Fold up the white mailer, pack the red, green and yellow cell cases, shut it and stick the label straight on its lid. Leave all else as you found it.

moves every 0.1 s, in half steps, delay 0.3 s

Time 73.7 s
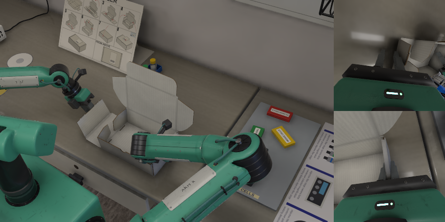C545 R489780485535578551582500443009e539696410 L418780534549586488573452451036e303718517

L537460474517486484500
L552468465514484481500
L561472459512484477503
L559480459509486474500e521500514
L555488462509486474495e522502516
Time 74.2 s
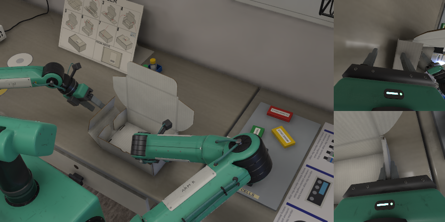C545 R489780485535578551582500443009e539696410 L424767530560580503571448452068e299717515

L548498465512486481500e533506522
L542506469517486492488e551510530
L532514477521490502500e551510530
L520524488520494510489e550506526
L509528494518496519500
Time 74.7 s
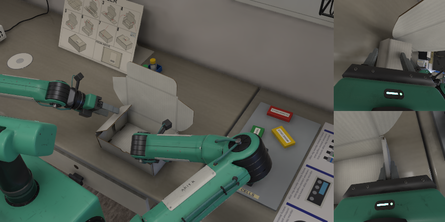C545 R489780485535578551582500443009e539696410 L438764520573565521566440456057e306717519

L505528497518498525494
L504522497518500525500
L502518500515502523493
L502514500515500523500
L502514500515500523495
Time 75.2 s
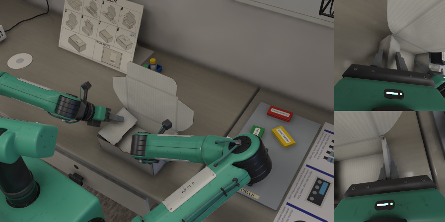C545 R489780485535578551582500443009e539696410 L442770517562570536576458449037e320718526

L502518502516500525497
L504522501516500525496
L502524502516500525495
L500524502513500522490
L497520505506500511490
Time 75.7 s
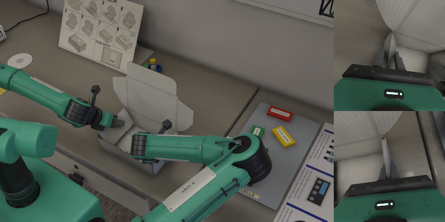C545 R489780485535578551582500443009e539696410 L443774517547575546582483445029e333715530

L491510508498500500490
L493504508496500501490
L495498505499500504491
L499496504503498505492
L499496504505498505492
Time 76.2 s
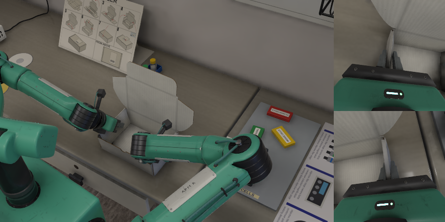C545 R489780485535578551582500443009e539696410 L442777518539576551583495444017e341714532

L498498502503500505493
L500498502502500502494
L500500502500500500494
L500500502500500500494
R507516503507500494500
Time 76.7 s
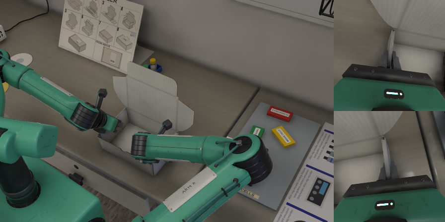C545 R489780485535578551582501443009e539696410 L441776518536577553583500444012e343713532

hold
hold
hold
hold
hold
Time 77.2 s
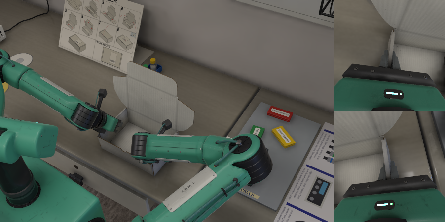C545 R489780485535578551582501443009e539696410 L441776519536577553583500444009e343713532

hold
hold
hold
hold
L505506503500502498510
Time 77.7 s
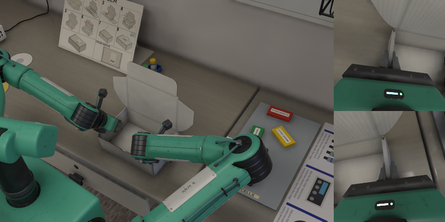C545 R489780485535578551582500443009e539696410 L441776519535577553583501444009e343713532

L510512508
L508512507500500500492
L505504503500500500491
L500500502
L500500500500500500497
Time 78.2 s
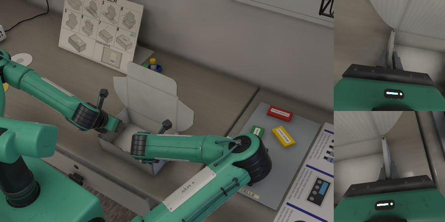C545 R489780485536578551582500442009e539696410 L442778520536577553582500443019e343713532

hold
L500500500500500500497
hold
hold
hold
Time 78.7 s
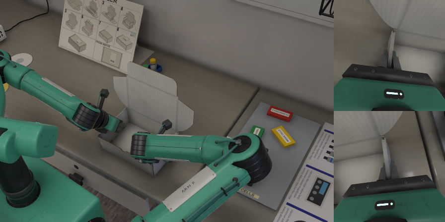C545 R489780485536578551582500442009e539696410 L443778520536577553582500443011e343714532

hold
R505504503507498494510
R505496505507496494509
R503494504
R502498502 L502500498500500502496
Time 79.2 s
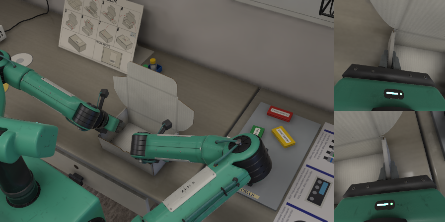C545 R489780485536578551582500442009e539696410 L442778520537577553582500443011e343714532

L502500498500500500508
R502502498504500499500
R502502498
hold
hold
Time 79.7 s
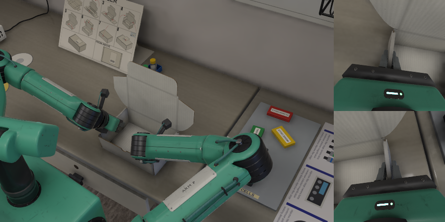C545 R490779486536576553583500444018e539696410 L443778520536577553583500444011e343714532

R500498498500500500500 L500498498
hold
hold
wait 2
L502508502
L503518504502500500500
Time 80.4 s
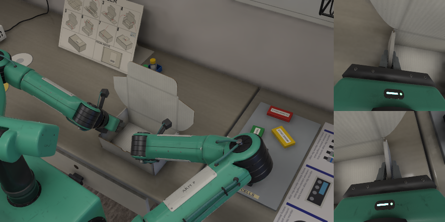C545 R490778486536576553583500444018e539696409 L443778520536577553583500443010e343714532

L501524506
L503530505
L506534507e509516502
L506538509e511518502
R502502502 L506536511e503516504
Le504522501
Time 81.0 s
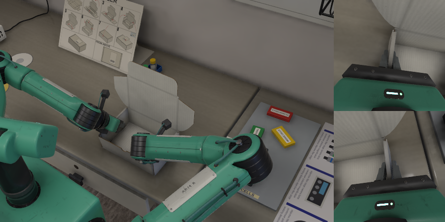C545 R490778485536576554583500444018e539696410 L443780520536577553583500444010e343715532

hold
hold
L504512507
L501496504507500494510
L500488502507500494508
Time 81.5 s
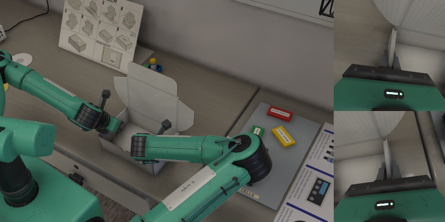C545 R490778485536576554583500444018e539695410 L443780520535579551583500444011e344714533

L498488498
L497490496
hold
hold
hold
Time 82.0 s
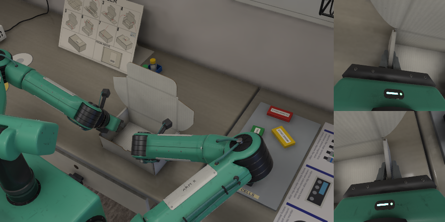C545 R490779486536577553583500444018e539695410 L443779521535578552583500444010e343714533

hold
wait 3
L498498498
hold
hold
hold
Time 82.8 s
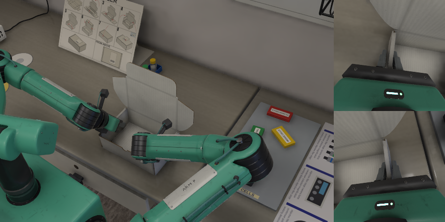C545 R490779486536577553583500444018e539695410 L442778520536576553583500444018e343714532

R500502500500500500492
R503506504
R505510505
R505518505
R507524505
R508528507
